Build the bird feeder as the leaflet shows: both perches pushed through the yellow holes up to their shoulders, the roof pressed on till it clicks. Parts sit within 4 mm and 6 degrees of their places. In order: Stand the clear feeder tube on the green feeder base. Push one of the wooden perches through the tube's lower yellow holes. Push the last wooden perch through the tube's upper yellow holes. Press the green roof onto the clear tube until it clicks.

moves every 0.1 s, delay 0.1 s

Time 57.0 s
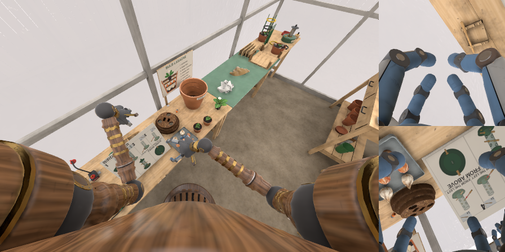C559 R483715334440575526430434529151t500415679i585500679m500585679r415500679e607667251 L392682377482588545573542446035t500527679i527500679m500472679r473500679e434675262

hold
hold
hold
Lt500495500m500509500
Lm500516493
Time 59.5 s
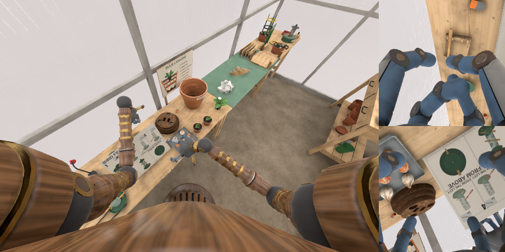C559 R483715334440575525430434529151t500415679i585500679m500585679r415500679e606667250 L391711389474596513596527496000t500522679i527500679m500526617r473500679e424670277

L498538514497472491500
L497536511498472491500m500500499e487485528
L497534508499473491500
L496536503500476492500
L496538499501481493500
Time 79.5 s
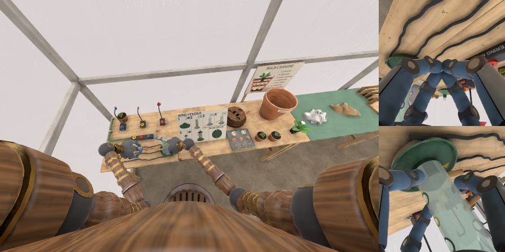C559 R459746352437573527433432529155t500450680i537504684m500624672r466505683e565676252 L407739343539585534409542501003t500512677i510500676m500489677r490500677e450676240

L496504500505503482500t500501501i500500501m500501501r500500501
L498502499503501490500t500499500i499500500m500502500r501500500
Li497500499m500504498r503500499
Rt500500499 Li499500499m500502499r501500499
Rt500500498 Lt500497499i497500499m500503499r503500499
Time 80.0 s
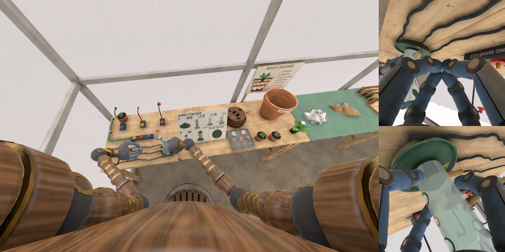C559 R459746352437573527433432529155t500450680i537504684m500624672r466505683e565676252 L406740343558572538421560507006t500513678i512500678m500488678r488500678e442676248

hold
Rt500501498 L500500500m500503498
Rt500502499 L502502499t500500501i501500501m500500501r499500501
Rt500503500 L505506498500501499500
L507509497
L507510497t500499499m500501499
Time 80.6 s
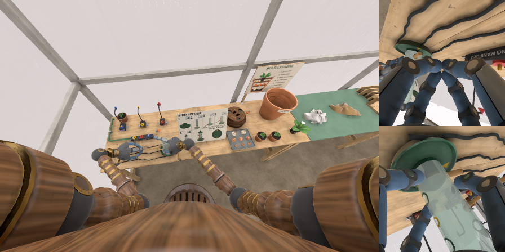C559 R459746352437572527433431528155t500450678i537504684m500624672r466505683e565676252 L407742342559572538421561508007t500513680i513500679m500487679r487500679e442676248

Rt500500501 L508507497
Rt500501502 L510503499
L511500502
L512498504m500496503
Rt500502500 L514496505m499492505
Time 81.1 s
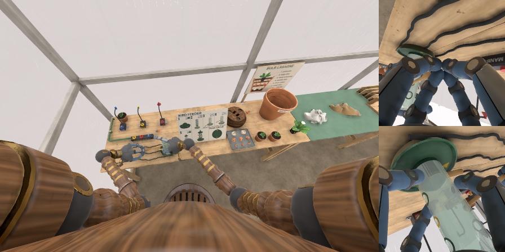C559 R459746352437573527433431529155t500450680i537504684m500624672r466505683e566676252 L411745342559572537421561508000t500513679i514501680m500494675r486501680e445676246

L513494505m500495503
L513494505i498495499
L514494505i497494499
L515494505m500501499
L515494506500500499500t500498499i497493499
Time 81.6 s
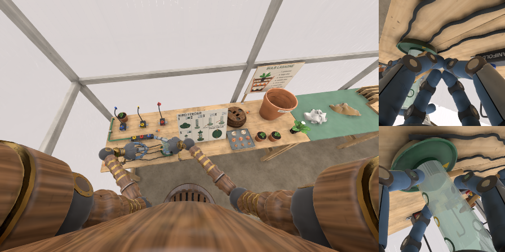C559 R459746352437573527433432529154t500450680i537504684m500624672r466505683e566676252 L417742344558572537421560508008t500515680i514507679m500487680r487500679e447676243

L512495505i496492498
Li496491499
Li496490498
L504499500i496489498
Li496489498
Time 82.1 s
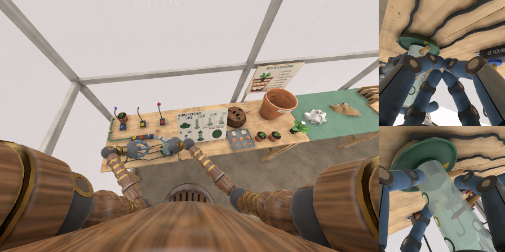C559 R459746352437573527433432529154t500450680i537504684m500624672r466505683e565676252 L420741346558572537421560507008t500514680i514506679m500487679r487500679e448676243

Lt500499499i497487498
Li497487498
L504498501i496486498
L504495501i496485498
L504493501i496485498
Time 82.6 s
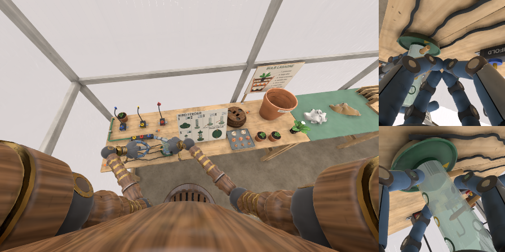C559 R459746352437573527433432529154t500450680i537504684m500624672r466505683e565676252 L420740346558572537421560507007t500513679i513503679m500487679r487500679e448676242

L505493501i496485498
L505493502
L505492502e503501502
L504494501
Li500490500m502503499
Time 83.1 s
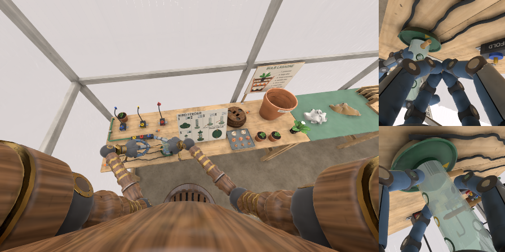C559 R459746352437573527433432529154t500450680i537504684m500624672r466505683e566676252 L421736346558572537421561507008t500513679i510499678m499486679r487500679e449676243

Li501490500
hold
Li502491500m503504498
L505500501i502491501
L507501502i502491501
L509502502i503491501m503505498
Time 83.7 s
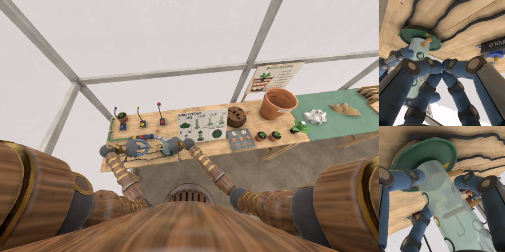C559 R459746352437573527433432529154t500450680i537504684m500624672r466505683e566676252 L421735346559572537421561507008t500513679i511499678m499486680r487500679e449676243

L511502502i503492501m502503498
L512501502t500499500i503492502m501502499
L512500502i503492502
L510500502i504492502
hold
